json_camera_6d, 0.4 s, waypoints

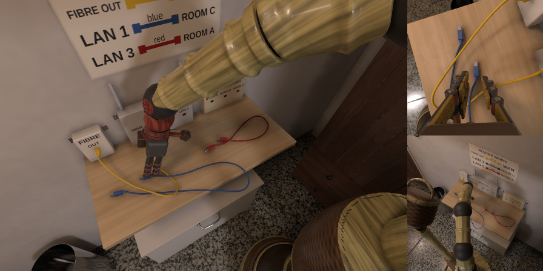R -172 104 635, -28 65 70, -25 -76 60, 25. Camera 624, -1 -62 -78
{"arm": {"position": [-0.172, 0.104, 0.635], "rotation": [-0.927, 0.003, -0.375, -0.247, -0.758, 0.604], "gripper": 0.025}}

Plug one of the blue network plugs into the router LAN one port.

{"arm": {"position": [-0.177, 0.121, 0.658], "rotation": [-0.927, 0.003, -0.374, -0.246, -0.758, 0.605], "gripper": 0.025}}
